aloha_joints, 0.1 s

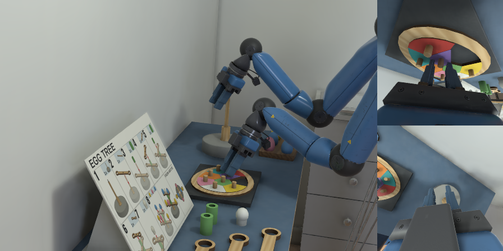R joints -4 26 109 0 -107 -39, 627 -178 204, 47 4 -88, 61 -73 30, 28. L joints -33 14 96 -29 -98 63, 533 43 47, 40 30 -86, -59 81 0, 28. Torso joints 606. Base. Camera 264 1714 686, 23 -93 -28, -97 -25 5
[-0.583, 0.244, 1.673, -0.498, -1.703, 1.094, 0.30, -0.068, 0.461, 1.903, 0.005, -1.873, -0.685, 0.30, 0.606, 0.000, 0.000, 0.000]

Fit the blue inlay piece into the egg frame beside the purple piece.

[-0.576, 0.259, 1.714, -0.499, -1.744, 1.058, 0.30, -0.068, 0.461, 1.903, 0.005, -1.873, -0.685, 0.30, 0.606, 0.000, 0.000, 0.000]
